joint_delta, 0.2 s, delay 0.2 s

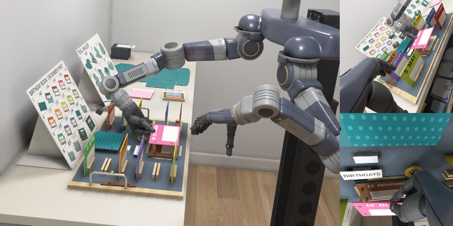R joints 11 77 -103 29 128 -106 77, 478 -62 76, -69 70 -17, -18 -39 -90, 0, tips 14 39 124, 17 51 125, 6 45 62, -10 43 56, -22 42 51. L joints 95 59 -62 104 107 -90 -50, 374 328 206, 14 -21 -97, -54 80 -26, 96, tips 15 12 123, 21 -106 124, 4 -106 125, -13 -107 122, -28 -104 102. Torso joints 559. Base. Camera 835 1600 763, -23 -91 -34, -97 22 7

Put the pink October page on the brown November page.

R486496495484492497506501t508524489i504475486m500500500r500500500l500500500 B500500500
